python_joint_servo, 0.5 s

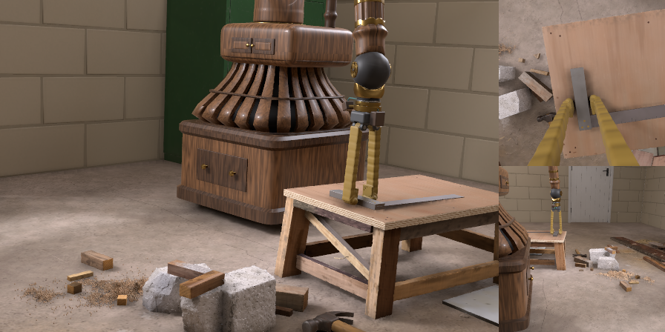R joints -58 72 93 -1 15 -21, 477 733 268, 0 -1 -100, -98 18 0, 45. Camera 1877 1690 638, -71 -68 -18, -70 71 5
arm.servo_j([-1.014, 1.256, 1.630, -0.012, 0.262, -0.362])
arm.gripper.move(0.045)

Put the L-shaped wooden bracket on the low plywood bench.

arm.servo_j([-1.006, 1.204, 1.658, -0.011, 0.286, -0.373])
arm.gripper.move(0.080)
